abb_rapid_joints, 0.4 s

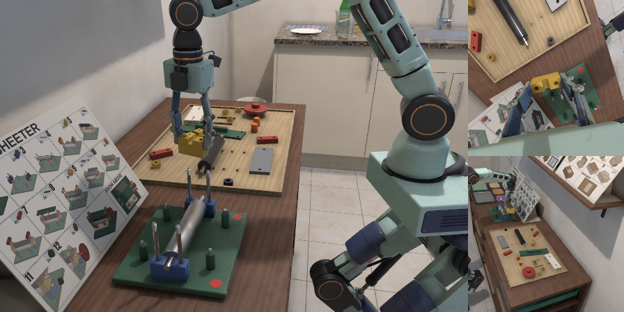R joints 23 29 27 82 -14 72 -53, 564 -49 176, 0 -1 -100, -85 52 -1, 67. Torso joints 241. Base. Camera 550 827 548, -8 -90 -44, -100 10 -1
MoveAbsJ [23.3,29.3,26.9,82.2,-14.3,71.9,-53.4], vmax, fine, tool0;
g_MoveTo 66.7;
Set_torso [240.9];
Set_base [0.0,0.0,0.0];

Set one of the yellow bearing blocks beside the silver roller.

MoveAbsJ [19.4,28.2,32.9,82.0,-16.0,75.0,-57.6], vmax, fine, tool0;
g_MoveTo 53.6;
Set_base [-0.2,0.1,0.0];
